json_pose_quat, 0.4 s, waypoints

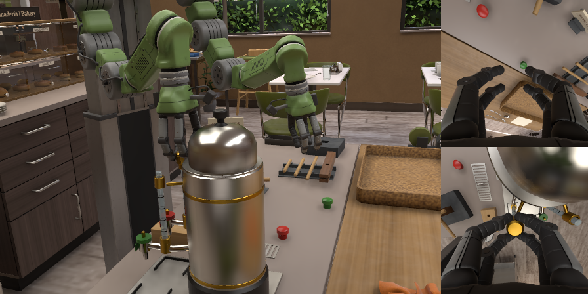R 551 -294 1035, 5 -1 -100, 37 -93 3, 2, tips 19 -10 144, 18 8 148, -18 10 147, -18 -5 147. L 589 116 960, 10 14 -98, -82 57 0, 34, tips 19 25 147, 18 -25 146, -18 -25 147, -18 25 147. Base. Camera 1271 -882 1331, -68 67 -29, 71 70 -5
{"right": {"position": [0.551, -0.294, 1.035], "rotation": [0.008, 0.982, 0.189, 0.023], "gripper": 0.002, "thumb": [0.019, -0.010, 0.144], "index": [0.018, 0.008, 0.148], "middle": [-0.018, 0.010, 0.147], "ring": [-0.018, -0.005, 0.147]}, "left": {"position": [0.589, 0.116, 0.960], "rotation": [0.077, -0.460, 0.884, 0.041], "gripper": 0.034, "thumb": [0.019, 0.025, 0.147], "index": [0.018, -0.025, 0.146], "middle": [-0.018, -0.025, 0.147], "ring": [-0.018, 0.025, 0.147]}, "base": [0.000, 0.000, 0.000]}

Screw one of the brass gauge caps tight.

{"right": {"position": [0.551, -0.295, 1.034], "rotation": [0.006, 0.983, 0.180, 0.026], "gripper": 0.009, "thumb": [0.019, -0.013, 0.143], "index": [0.018, 0.017, 0.148], "middle": [-0.018, 0.019, 0.145], "ring": [-0.018, -0.017, 0.147]}, "left": {"position": [0.590, 0.116, 0.960], "gripper": 0.033}}
